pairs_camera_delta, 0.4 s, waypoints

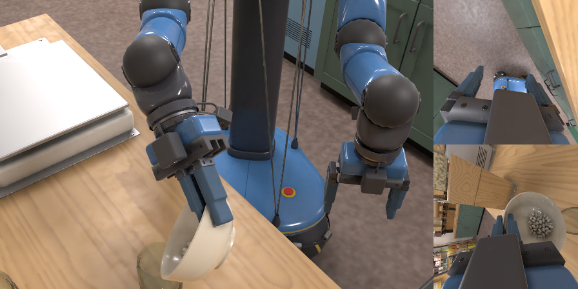R -2 92 639, 39 90 -20, -73 43 53, 12. L 242 104 861, -1 74 67, -99 -9 9, 94. Camera 1557, 1 -74 -67

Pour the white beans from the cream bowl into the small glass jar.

R: position x=+0 y=-1 z=+0 rotation rx=+0.0 ry=+0.1 rz=-0.1 grip=-12 | L: position x=+0 y=+0 z=+0
